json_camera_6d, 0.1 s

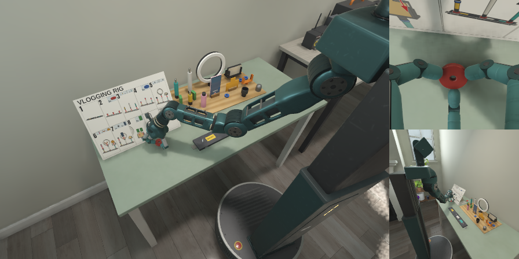R -173 65 1030, -4 60 80, 99 -7 11, 35, tips 0 -27 136, 22 13 136, -22 12 136. Base. Camera 846, 0 -65 -76
{"arm": {"position": [-0.173, 0.065, 1.030], "rotation": [-0.118, -0.795, 0.595, 0.992, -0.067, 0.106], "gripper": 0.035, "thumb": [0.000, -0.027, 0.136], "index": [0.022, 0.013, 0.136], "middle": [-0.022, 0.012, 0.136]}, "base": [0.000, 0.000, 0.000]}

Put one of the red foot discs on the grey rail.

{"arm": {"position": [-0.131, 0.051, 1.018], "rotation": [-0.118, -0.786, 0.606, 0.992, -0.072, 0.100], "gripper": 0.020, "thumb": [0.000, -0.021, 0.133], "index": [0.015, 0.008, 0.132], "middle": [-0.016, 0.009, 0.133]}, "base": [0.000, 0.000, 0.000]}
